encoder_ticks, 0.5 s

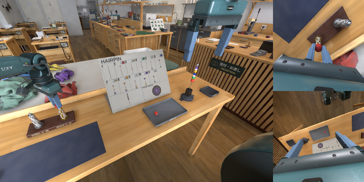R joints -6 128 33 102 -47 102 -150, 348 -332 371, 0 0 -100, 0 100 0, 110. L joints 104 15 -123 50 -60 78 159, 619 175 112, 0 1 -100, 74 67 1, 23. Torso joints 386. Base. Camera 111 -31 477, 76 -29 -59, -36 -93 0
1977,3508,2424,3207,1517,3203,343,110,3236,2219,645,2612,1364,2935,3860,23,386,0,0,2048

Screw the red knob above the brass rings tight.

1979,3507,2424,3207,1517,3205,343,110,3223,2229,687,2617,1324,2951,3272,13,385,0,0,2048
